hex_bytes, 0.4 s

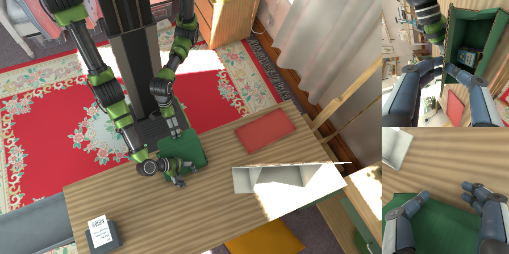R 5 1289 343, 56 81 -19, -69 33 -64, 59, tips 0 -39 145, 12 38 147, -12 38 146. L -53 1155 498, 32 55 -77, -21 84 50, 0, tips 0 6 142, 12 -9 145, -12 -9 145. Base. Camera 2198, 1 91 42, 100 -1 0

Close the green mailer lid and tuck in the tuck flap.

7FE7FD7FB80080080086B8008008008008008008008008007FC8F47EEB948097ECFFF800800800800800800800800800800800800
